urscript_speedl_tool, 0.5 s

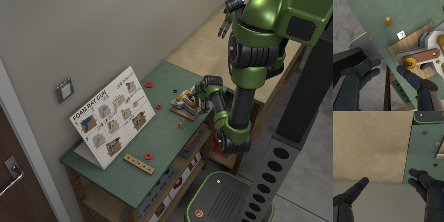R 353 984 1540, -14 97 21, -47 13 -87, 86, tips 0 -52 145, 12 52 147, -12 51 146. L 207 1188 1136, 0 100 -1, -37 1 93, 34, tips 0 26 145, 12 -25 146, -12 -25 146. Base. Camera 1281, 2 73 68, 100 -3 0

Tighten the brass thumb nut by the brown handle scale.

speedl(in_tool([0.000, 0.002, -0.001, 0.00, 0.00, 0.00]), a=5) # right
rq_move(80) # right
set_thumb([0.000, 0.000, 0.000]) # right
set_index([0.000, 0.000, 0.000]) # right
set_middle([0.000, 0.000, 0.000]) # right
speedl(in_tool([0.047, 0.045, 0.001, 0.00, 0.00, 0.00]), a=5) # left
rq_move(187) # left
set_thumb([0.000, 0.002, 0.000]) # left
set_index([0.000, 0.000, 0.000]) # left
set_middle([0.000, 0.000, 0.000]) # left
set_base([0.000, 0.000, 0.000])
